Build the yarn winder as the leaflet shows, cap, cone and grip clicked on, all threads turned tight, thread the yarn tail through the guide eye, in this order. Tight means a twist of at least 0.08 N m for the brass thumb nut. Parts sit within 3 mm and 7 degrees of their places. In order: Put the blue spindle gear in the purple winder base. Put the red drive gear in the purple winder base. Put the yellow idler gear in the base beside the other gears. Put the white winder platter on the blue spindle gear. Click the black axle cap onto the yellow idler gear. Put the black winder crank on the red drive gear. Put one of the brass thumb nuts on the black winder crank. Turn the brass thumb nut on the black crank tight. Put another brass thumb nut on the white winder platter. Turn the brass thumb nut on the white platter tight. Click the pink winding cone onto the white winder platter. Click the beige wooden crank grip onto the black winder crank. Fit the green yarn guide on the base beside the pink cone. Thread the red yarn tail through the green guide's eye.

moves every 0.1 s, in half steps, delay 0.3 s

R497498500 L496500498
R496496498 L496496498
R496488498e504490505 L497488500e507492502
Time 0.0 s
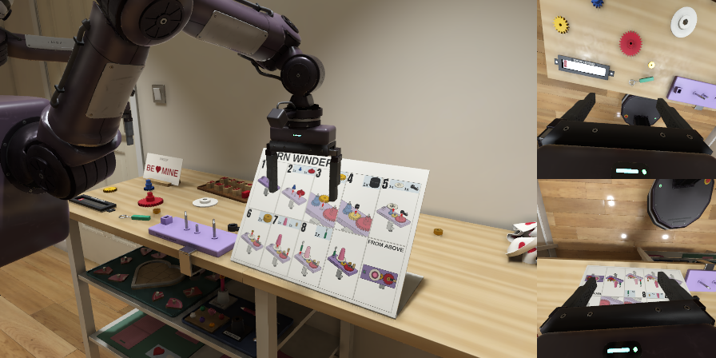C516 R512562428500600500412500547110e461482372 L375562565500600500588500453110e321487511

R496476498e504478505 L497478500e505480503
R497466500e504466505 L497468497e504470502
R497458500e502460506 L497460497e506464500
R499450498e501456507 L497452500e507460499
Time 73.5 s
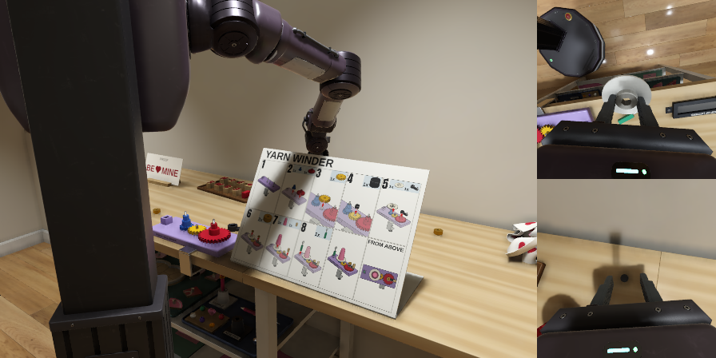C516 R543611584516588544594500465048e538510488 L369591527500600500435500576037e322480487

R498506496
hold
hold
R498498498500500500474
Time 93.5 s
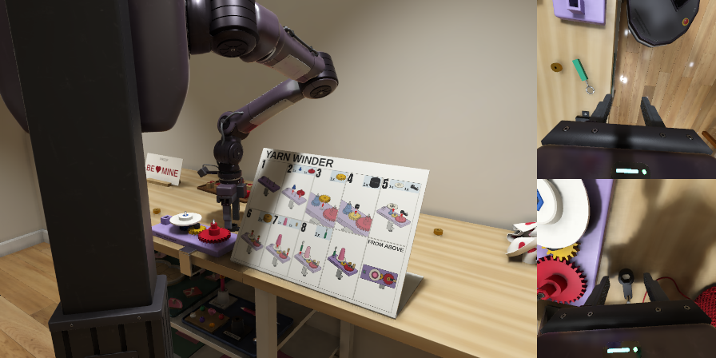C516 R469617527501600500525500597061e526509501 L370592526500600500446500416051e318496482

R502510496
R502516496
R500518498
R500512498
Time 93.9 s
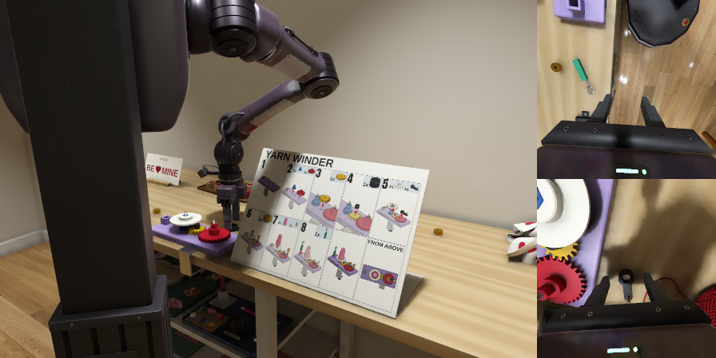C516 R469618527500600500524500597061e527510500 L370592526500600500446500416051e318496482

hold
R500500498
R500500498500500500474
hold
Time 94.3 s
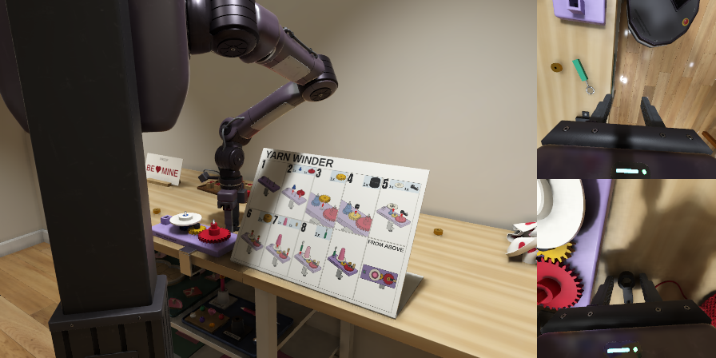C516 R469621527500600500524500597047e526511500 L370592527500600500446500416051e318496482

hold
hold
hold
hold
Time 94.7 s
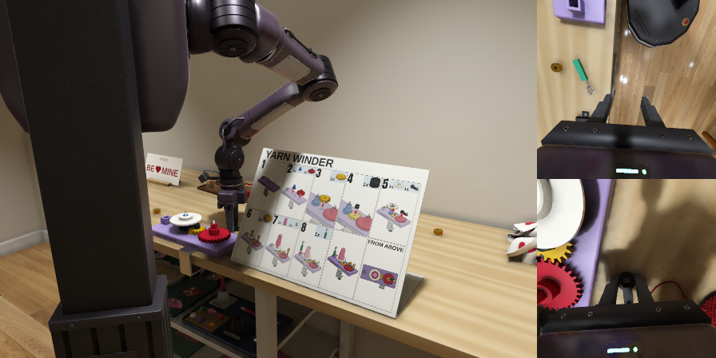C516 R469621527500600500524500597029e526511500 L370592526500600500446500416051e318496482

R500472498500502500500
R498444492500506500500
R491422474500514500500
R483410453500524500500e518468497
R472414429500530500500
R465430414498530498500
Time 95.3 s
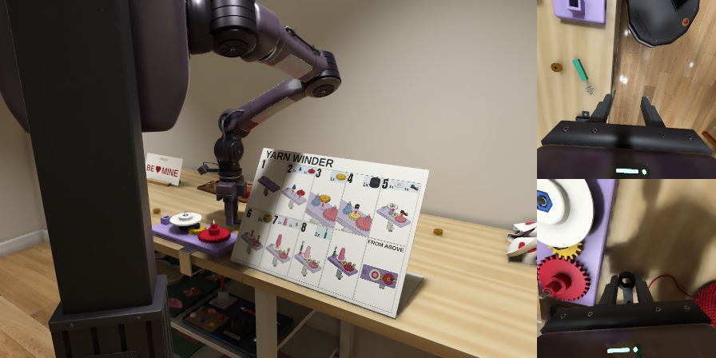C516 R468613526500600500528500596029e528509500 L370592527500600500446500416051e318496482

R465456412498528498500
R468484418500526500500e481502517
R479516447500518500500e479504517
R493534480500508500500
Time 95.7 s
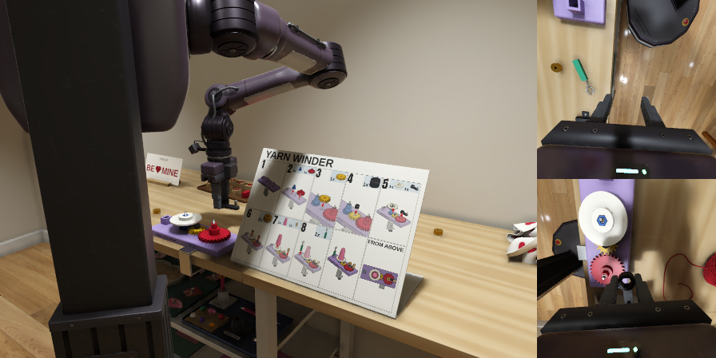C516 R462596510500600501548500588029e531504499 L370592526500600500446500416051e318496482

R500526496
R500510498 L502498498
R500500498500500500500
hold
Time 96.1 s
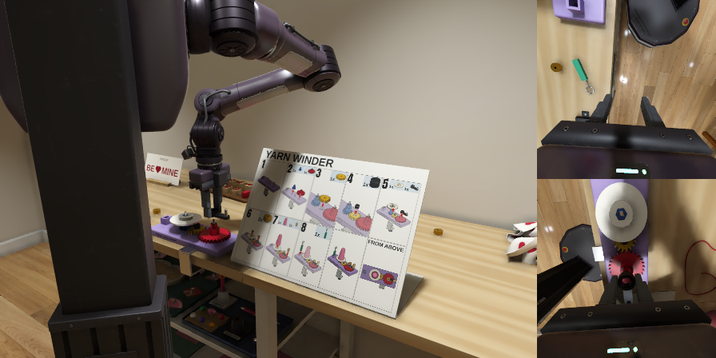C516 R459600501500600500557499582029e528506501 L370592526500600500446500416051e318496482

R500498498
R500500498
R502504498498500500500
R502508496
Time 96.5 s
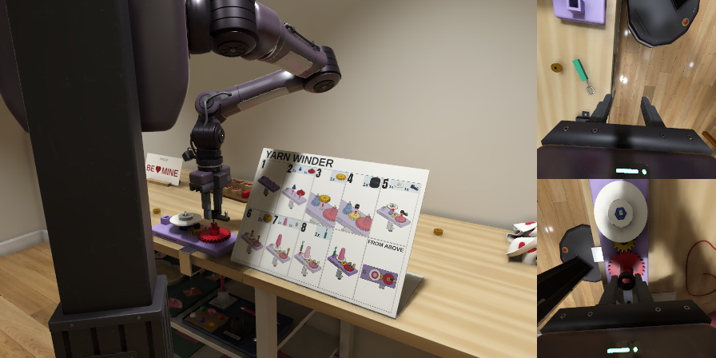C516 R459600501500600501557500582029e528506501 L370592526500600500446500416051e318496482

R500510498
R500510498
R500510498
R500510498
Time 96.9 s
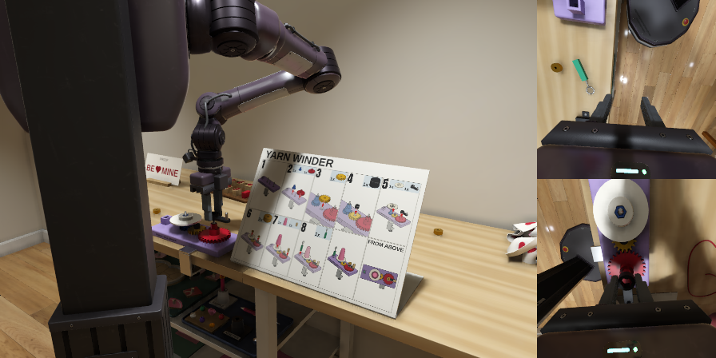C516 R459602501500600499557500582029e528506501 L370592526500600500446500416051e318496482

R500508498
R500508498
R500510498
R500510498
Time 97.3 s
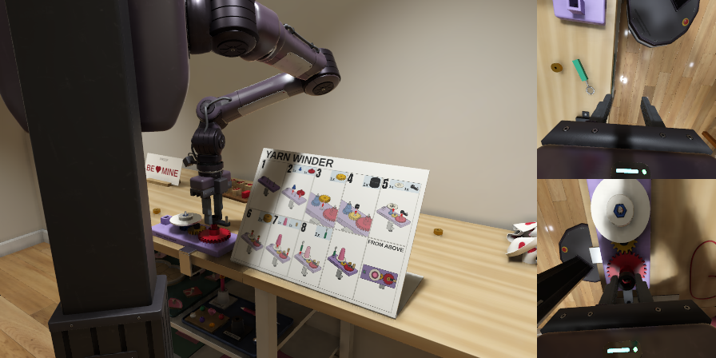C516 R459604501500600499557500582029e528508500 L370592526500600500446500416051e318496482

R500510498
R500510498
R500510498
R500508498
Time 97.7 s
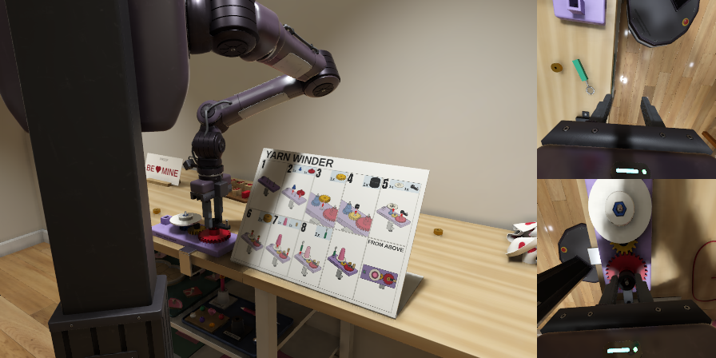C516 R459607501500600499557500582029e527509500 L370592526500600500446500416051e318496482

hold
hold
R500498498
hold
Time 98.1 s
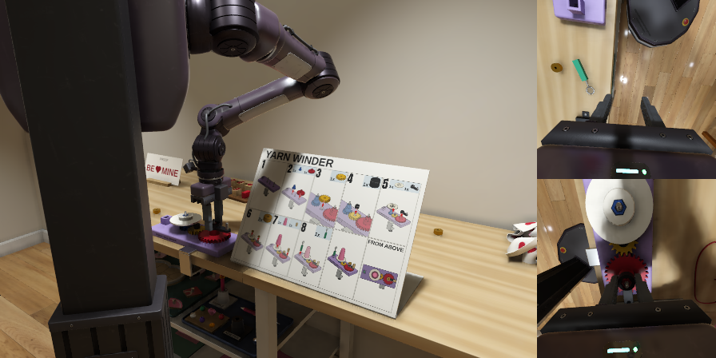C516 R459608501500600500557500582029e527509500 L370592526500600500446500416051e318496482

hold
hold
R500500498500500500514
hold
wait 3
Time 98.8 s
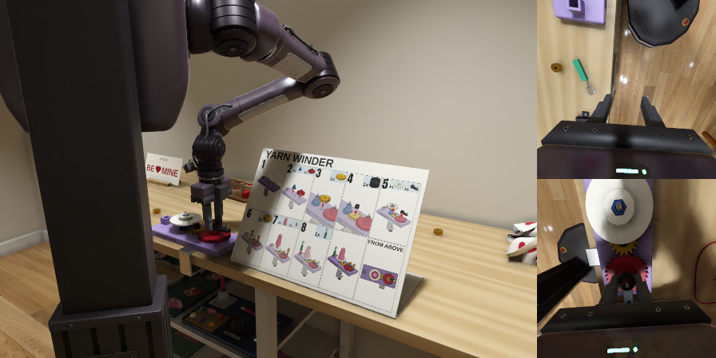C516 R459608501500600499557500582029e527509500 L370592526500600500446500416051e318496482

R500498498
R500490498
R500464498
R507440512504500498500
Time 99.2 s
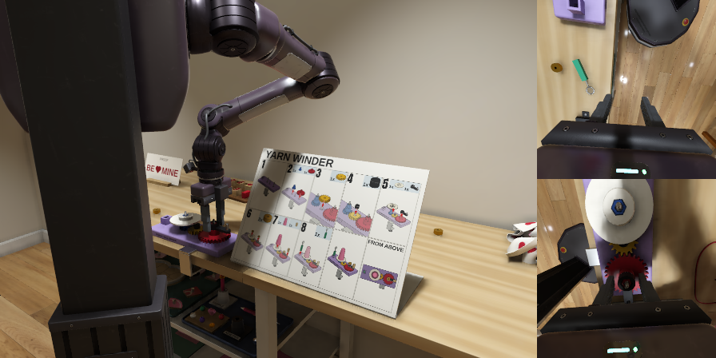C516 R459609501500600499557500582043e527509500 L370592526500600500446500416051e318496482

R525434549510500491500
R542440582511500487500e505438520
R561450593513500487500e515426511
R577458594515500487500e527446489
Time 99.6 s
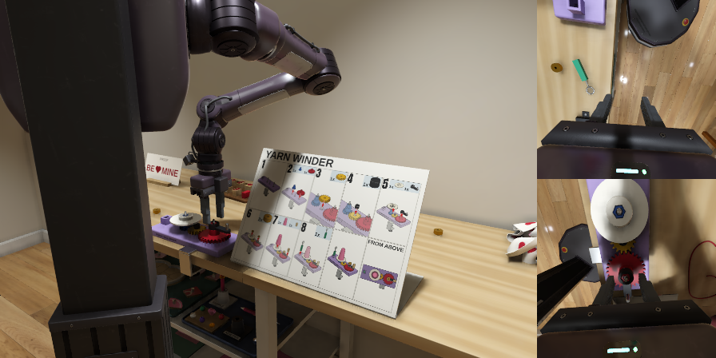C516 R460599504501600502557498582043e529504501 L370592526500600500446500416051e318496482

R591466583513500487500e537466472
R600470575513500489500e540474460
R606476566511500489500e542478456
R609480560511500489500
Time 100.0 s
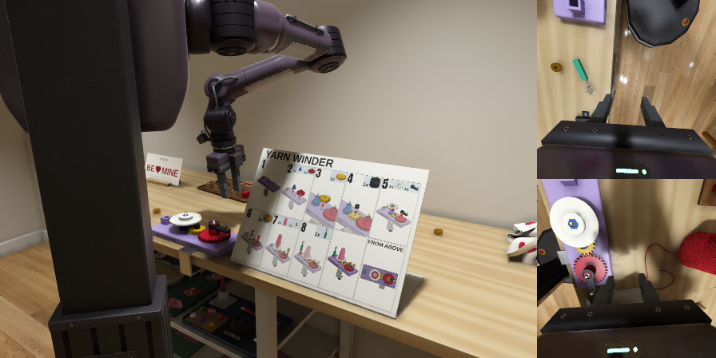C516 R472590522510599511556485581043e532494501 L370592527500600500446500416051e318496482

R613484552512506491500
R617488544514518493500
R620490536518538495500
R624494527522556497503
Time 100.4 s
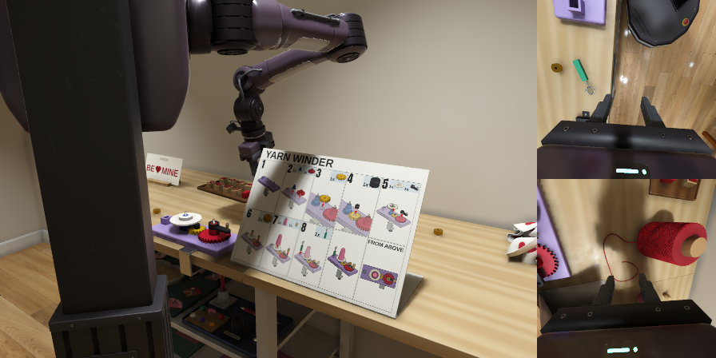C516 R496585538518597519555474579043e542488490 L370592526500600500446500416051e318496482

R625498519526564501500
R625500511526562503505
R626504503524562505500
R624506495524562505507
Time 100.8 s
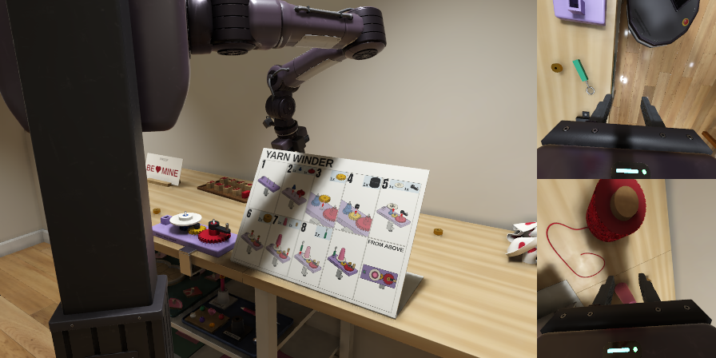C516 R523583547527593525573463557043e549487478 L370592526500600500446500416051e318496482

R622510487524560507500
R621514481525560509500
R621518471525560509500
R616522464523560509503
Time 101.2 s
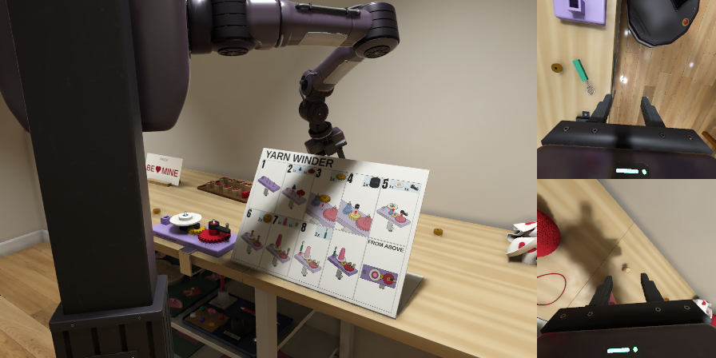C516 R552584548537589526591459509050e552486469 L370592526500600500446500416051e318496482

R612526454523560511500
R607530446523560511500
R601534438521560509500
R594540431521560509500
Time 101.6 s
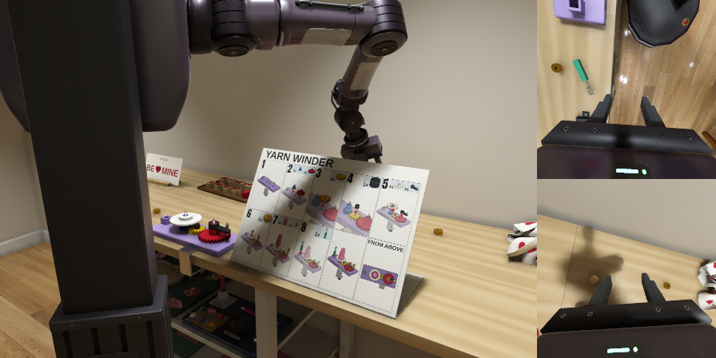C516 R582590542543587523584471454053e554486463 L370592526500600500446500416051e318496482

R584546423521560509500
R572552420519560509503
R552556425516556507500
R535556436514546503500e488528537
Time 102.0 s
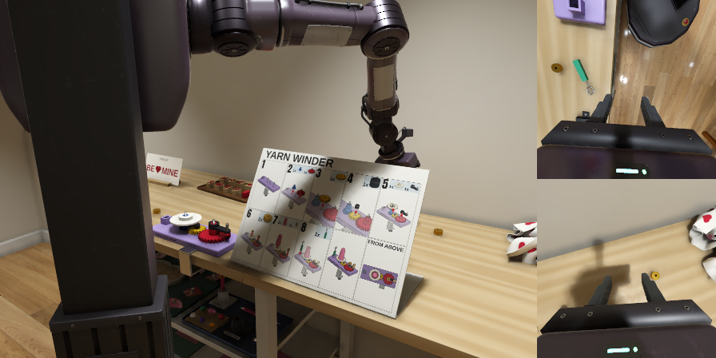C516 R603597530545588517559485421053e554486463 L370592526500600500446500416051e318496482

R514554465508526502500e482534541
R502540492e484536531
R496524494500502500500
hold
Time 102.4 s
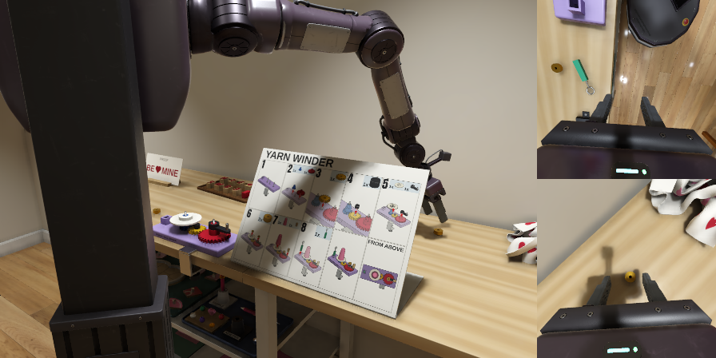C516 R616611513546588508522498402056e552491469 L370592526500600500446500416051e318496482

hold
hold
hold
R498496498
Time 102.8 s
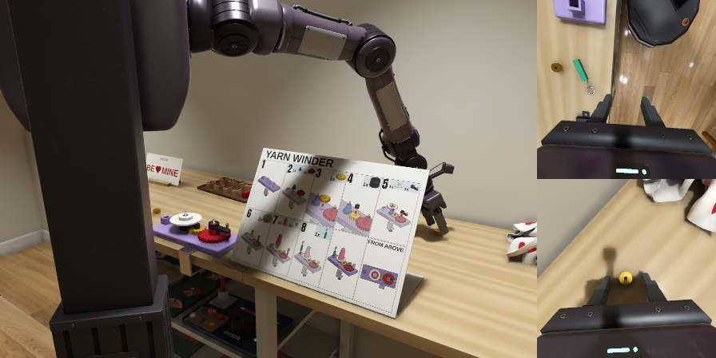C516 R616617512546588508518500402056e550496472 L370592527500600500446500416051e318496482

R498494498
hold
hold
R502500502502500500486
R506504504502502498500
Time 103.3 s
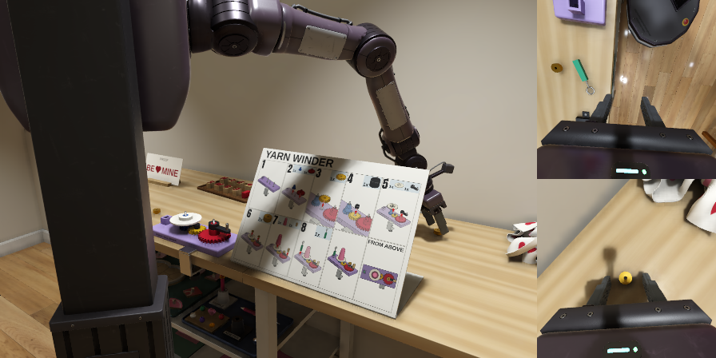C516 R616616512546588508518500402056e550496472 L370592527500600500446500416051e318496482

R504508502
R500512500
R498508498
R498502496
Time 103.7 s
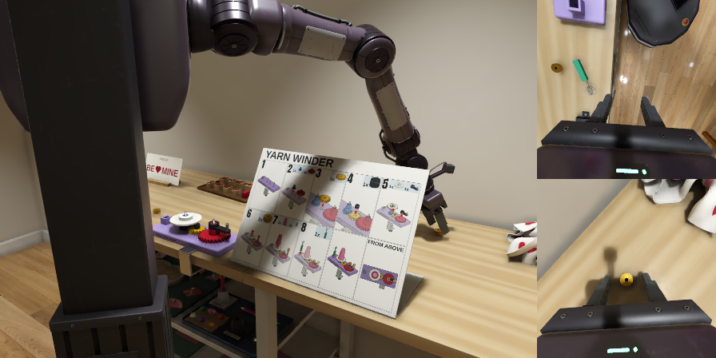C516 R617617513547588508517500401055e550497473 L370592526500600500446500416051e318496482

R500498496500500500500
hold
hold
R498498498500500500474
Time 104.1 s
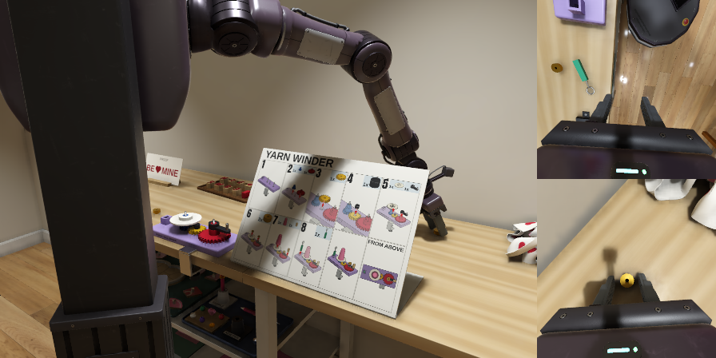C516 R617619513547588508517500401042e548499474 L370592527500600500446500416051e318496482

hold
hold
hold
hold
hold
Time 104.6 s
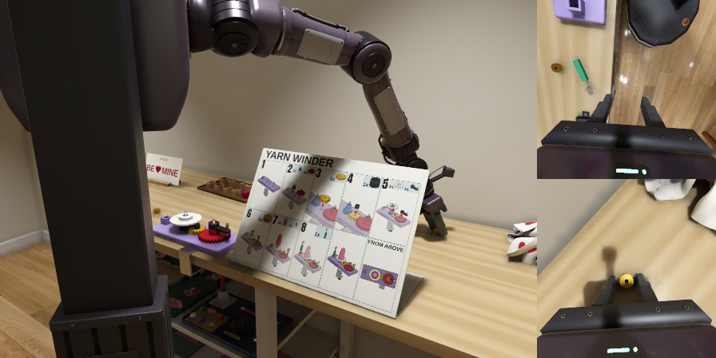C516 R617619513547588508517500401031e548499475 L370592527500600500446500416051e318496482

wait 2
R494470502 L505512512500496500500
R485444511500496500500 L512526529500492500503
R460432530500492502500 L519540547502486500500
R431432550500490502500 L523550559502482500504
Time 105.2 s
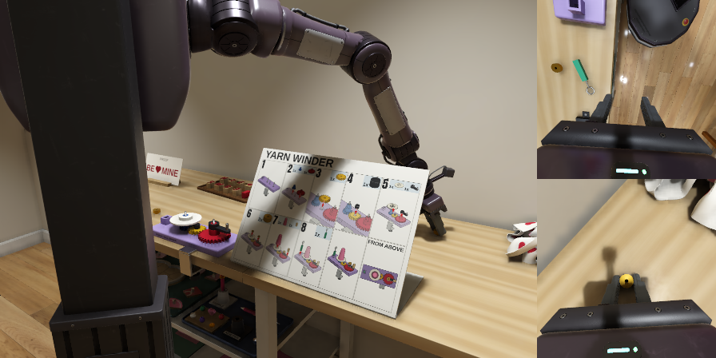C516 R617619513546588508517500401024e548499475 L370592527500600500446500416051e318496482

R415434561498488502500 L524556565500482500500
R409438563498486502500 L523552561500482500500
R405444561498486502500 L519540549502486500500
R403446557500486502500 L512526531502490500500
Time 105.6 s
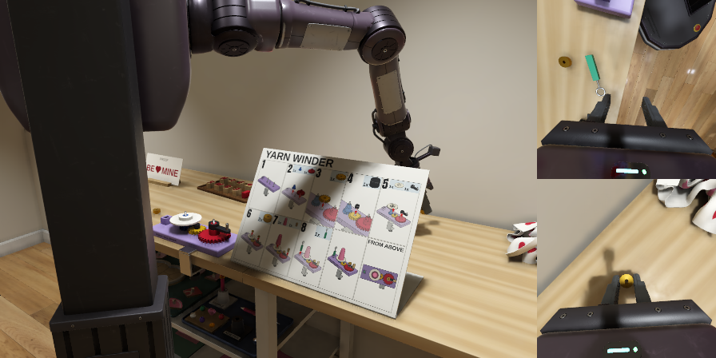C516 R604602524545589511524500403024e553487465 L376604540500600499457499410055e331503491

R399448554500486502500 L507512514
R397452550500488500500 L500502502502498500500
R392456548500488500500 L498498498
R388460544498486502500
